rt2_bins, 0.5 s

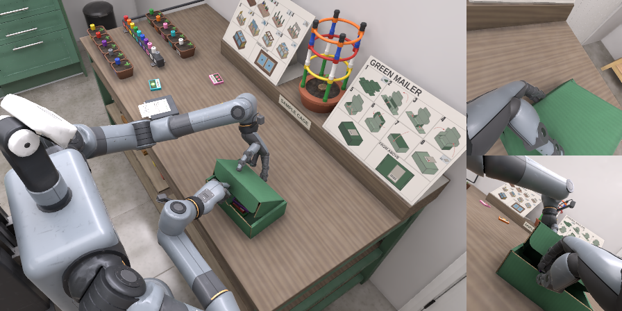R 446 33 887, 43 18 -88, 86 21 47, 10, tips 16 35 124, 25 59 125, 6 63 126, -13 40 67. L 581 49 905, -66 -50 -56, -72 20 66, 96, tips 18 11 122, 29 -104 124, 6 -107 125, -13 -40 67. Base. Camera 144 -531 1819, 35 56 -75, 86 -51 2

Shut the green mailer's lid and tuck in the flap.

0 130 128 127 118 166 127 225 128 128 128 128 128 128 128 125 127 128 128 128 124 129 123 134 97 119 35 127 128 128 128 127 128 128 128 128 128 128 128 128 128 128
